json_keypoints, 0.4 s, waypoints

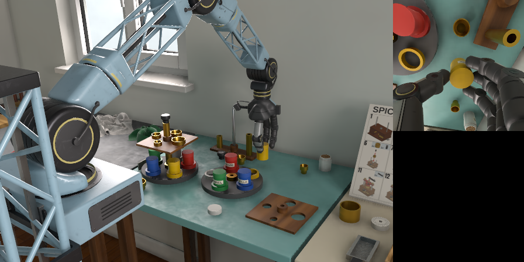R 866 -25 92, 1 0 -100, 97 22 0, 38, tips 0 -27 175, 30 20 176, 0 35 179, -30 20 176. Camera -401 -733 713, 73 58 -36, 61 -79 -5
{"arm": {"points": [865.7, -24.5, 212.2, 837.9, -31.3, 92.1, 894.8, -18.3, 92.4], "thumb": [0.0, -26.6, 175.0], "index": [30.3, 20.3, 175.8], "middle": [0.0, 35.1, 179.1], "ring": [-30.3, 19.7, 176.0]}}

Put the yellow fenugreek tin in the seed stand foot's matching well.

{"arm": {"points": [833.2, -30.6, 221.6, 820.1, -46.6, 101.4, 847.8, -13.2, 101.8], "thumb": [0.0, -21.3, 173.3], "index": [30.3, 22.2, 176.2], "middle": [0.0, 18.3, 175.1], "ring": [-30.3, 21.3, 176.3]}}
